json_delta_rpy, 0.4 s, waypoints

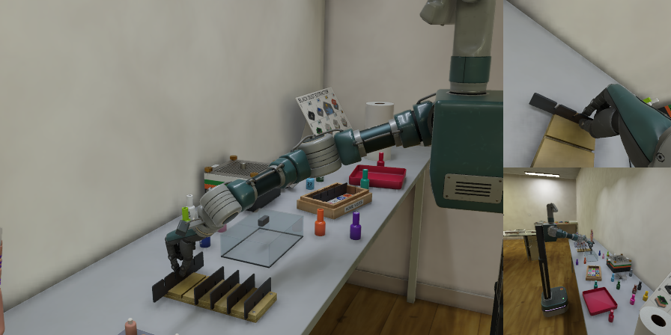R 657 143 935, 9 -3 -100, 96 -27 9, 0, tips 16 40 124, 19 52 126, 7 43 71, -10 41 63, -21 39 57. Base. Camera 108 1100 1488, 34 -90 -27, -94 -35 -2

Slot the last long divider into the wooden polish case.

{"arm": {"position": {"x": -9.7, "y": -26.1, "z": 63.0}, "thumb": {"thumb_x": 0.1, "thumb_y": 14.1, "thumb_z": -5.0}, "index": {"index_x": 0.7, "index_y": -13.9, "index_z": -5.9}, "middle": {"middle_x": 0.0, "middle_y": 0.2, "middle_z": -4.8}, "ring": {"ring_x": 0.1, "ring_y": -0.1, "ring_z": -4.7}, "little": {"little_x": 0.0, "little_y": 1.0, "little_z": -3.3}}, "base": {"forward": 0.0, "left": -0.1, "turn_left": 0.0}}
